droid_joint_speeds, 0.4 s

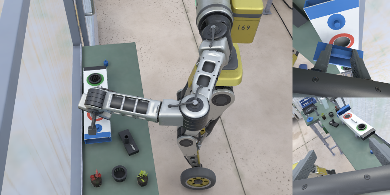R joints 38 42 -4 138 -78 85 -2, 319 -98 1195, 18 86 -48, 97 -24 -6, 110. L joints 69 77 -72 89 -71 74 83, 453 378 999, 16 -43 -89, 94 -21 27, 39. Torso joints 467. Base. Camera 241 1088 1971, 3 -63 -78, -100 -5 0

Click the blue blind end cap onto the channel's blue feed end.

[0.00, 0.00, 0.00, 0.00, 0.00, 0.00, 0.00, 0.00, -0.16, -0.01, 0.04, -0.93, 0.56, 0.38, -0.41, 0.74, 0.000, 0.000, 0.000, 0.000]
